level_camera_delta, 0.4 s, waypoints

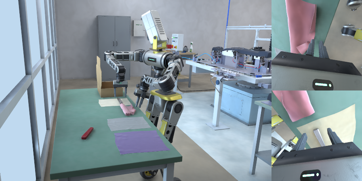R -113 503 1819, 0 100 0, -100 0 -10, 70. L 27 546 1697, -28 96 -7, 92 29 25, 16. Base. Camera 580, 0 25 97, 100 -2 0

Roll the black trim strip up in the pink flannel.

R500500500 L482469495503499488500 B500500500
